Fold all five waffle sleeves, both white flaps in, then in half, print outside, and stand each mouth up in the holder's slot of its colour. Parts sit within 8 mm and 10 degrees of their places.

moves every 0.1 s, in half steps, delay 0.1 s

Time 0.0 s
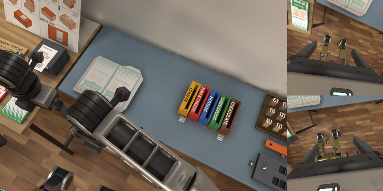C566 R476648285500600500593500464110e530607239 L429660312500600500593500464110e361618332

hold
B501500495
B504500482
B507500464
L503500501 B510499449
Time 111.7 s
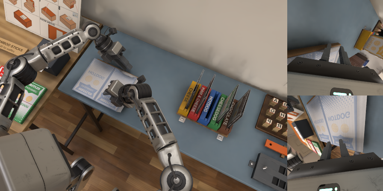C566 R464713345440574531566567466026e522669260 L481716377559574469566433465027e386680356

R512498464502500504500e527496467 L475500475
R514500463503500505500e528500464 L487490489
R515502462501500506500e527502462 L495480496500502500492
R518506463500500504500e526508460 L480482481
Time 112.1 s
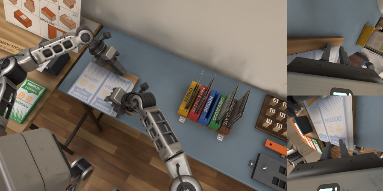C566 R466712338438571533563570467026e528669252 L477714373559574469566433465024e381679356

R519508464502500504500e524512461 L455492461500500500494
R520510466502500504500e523512460 L444504444
R520510471502500504500 L447512433
R519512476502500504500 L457516435
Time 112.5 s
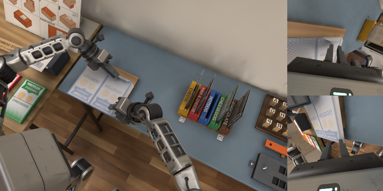C566 R470714330436569534561572468026e533672244 L468713364559574469566433465013e366679355

R515510482502500504500 L468516442
R509506491 L483520466
R503504496 L496524489
L496534497
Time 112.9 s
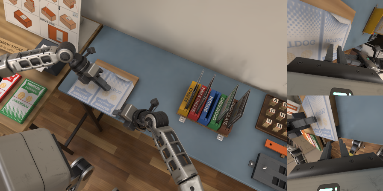C566 R473715327435567535560574469026e534673240 L462717354559574469566433465013e360681353

L496540497
L495540496
L495540496
hold
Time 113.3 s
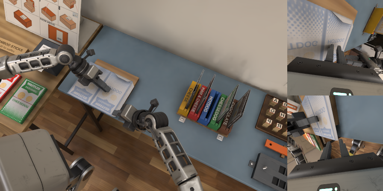C566 R473715326435568535560574469026e534673240 L462718354562573469564431465010e359681353

hold
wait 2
R502502504
R503502505
hold
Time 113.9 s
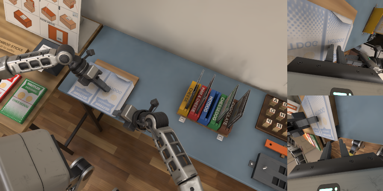C566 R473715327435568535560574469026e534674240 L462718354562572469563431465010e359682353

hold
hold
R487518509499502503500
R476530515
R475526516
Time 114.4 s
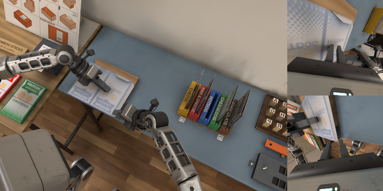C566 R471718328435567535559574468026e533675243 L462718354562572469563431465010e359682353

R483512514
R490500508
R497490504
R497484504
